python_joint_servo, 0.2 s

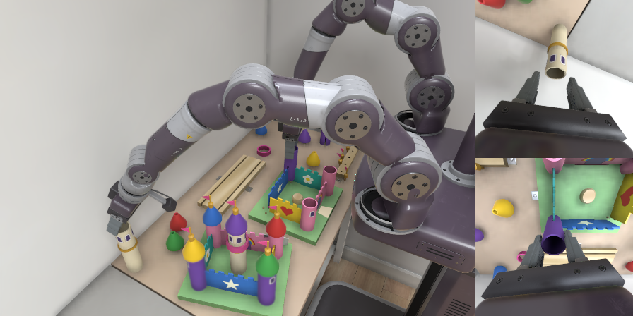R joints -13 25 31 105 0 19 2, 396 -113 143, 1 0 -100, -19 98 0, 42. L joints 24 45 25 63 15 19 -23, 622 418 186, 48 12 -87, -24 97 0, 55. Torso joints 743. Base. Camera 62 745 784, 44 -68 -59, -85 -52 -3
right.servo_j([-0.223, 0.434, 0.539, 1.831, -0.005, 0.327, 0.040])
right.gripper.move(0.042)
left.servo_j([0.418, 0.785, 0.436, 1.095, 0.261, 0.323, -0.398])
left.gripper.move(0.055)
torso.move(0.743)
base.move(0.000, 0.000, 0.000)

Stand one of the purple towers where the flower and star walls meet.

right.servo_j([-0.222, 0.447, 0.546, 1.824, -0.005, 0.313, 0.039])
right.gripper.move(0.040)
left.servo_j([0.418, 0.785, 0.436, 1.095, 0.260, 0.323, -0.397])
